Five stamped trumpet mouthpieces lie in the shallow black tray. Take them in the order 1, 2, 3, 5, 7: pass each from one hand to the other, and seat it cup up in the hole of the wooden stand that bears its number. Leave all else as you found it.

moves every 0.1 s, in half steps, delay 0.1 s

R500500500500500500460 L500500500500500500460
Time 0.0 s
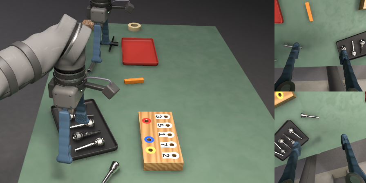C533 R471640406500600500485500401124e412584348 L477641521500600500485500401124e440592595

R501500504502498498460 L499502496500498500460
R503500508502494491460 L500504488500496500460
R507500517503488483500 L499508472500492500500
R509500527505480473460 L500514455500488500460
R511502537508474466460 L500520433500482500460
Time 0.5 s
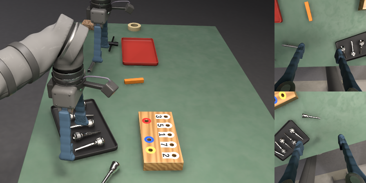C533 R472640408504600501488502401095e411585347 L477642520500600500487500401084e441592593

R513500540509472462460 L498528413500476500460
R514500542509472462460 L496534391500472500460e548520416
R514500542509472460475 L498538378500468500460e551524401
R514500544509470460500 L499540370500466500476e547524392
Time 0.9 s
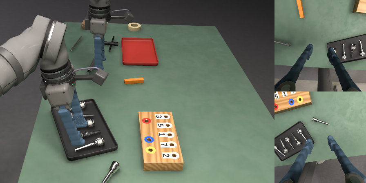C533 R474641414523597507504506400042e407591345 L477646506500600500500500400042e448594583

R514498542511470459500 L498540366500464498500e542522387
R512498545511470459500 L498540366498464498500e536520384
R512498543511470459500 L496542367498464498500e529522383
R512498543509470460500 L497540370498464498500e522520384
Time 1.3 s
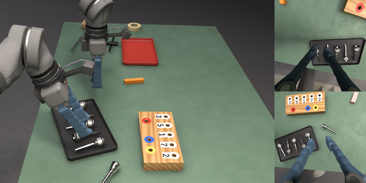C533 R476640421543589518523508403035e401599343 L476653485500600501520501402018e456597564

R512498543509470460500 L498538376500466498500e516520387
R510498545509472460500 L498532391498470498500
R510498543511472459500 L498528409498476498500
R509498537510474464500 L498522433498482498500
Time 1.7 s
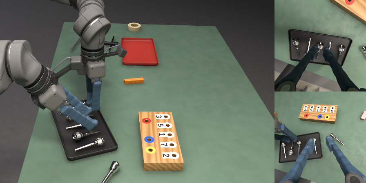C533 R478640428557576530541505409035e394606342 L476659464499600501539501408018e459600545

R507498529507480472500 L500514455498488498500
R504498520505488481500 L499508474
hold
L499502496500498500500
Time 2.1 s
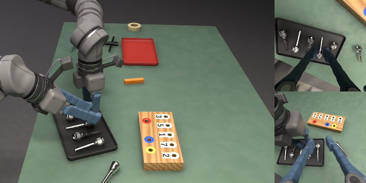C533 R480640434565564541552501415035e388610341 L475662454500600500547500412018e459601536

hold
hold
hold
L500508500
L500520500
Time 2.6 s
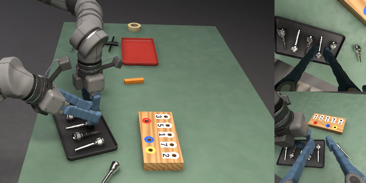C533 R480640434566562542553500415035e387611341 L475662454500600500548500412018e459601536

L500542500
L500558500
L498564500e482548499
L498558502
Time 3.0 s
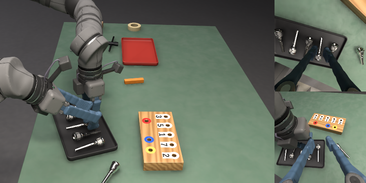C533 R480640434566562541553500415035e387611341 L475668454500600500548500412018e458605535

L499552506502498500500
L499546506
L498542509
hold
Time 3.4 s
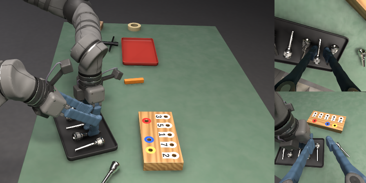C533 R480643434565564540553499415036e388612342 L476672453501600496548496412018e456609536

hold
hold
R500474502509496496500 L494524511
R501474508510492490500 L494508513
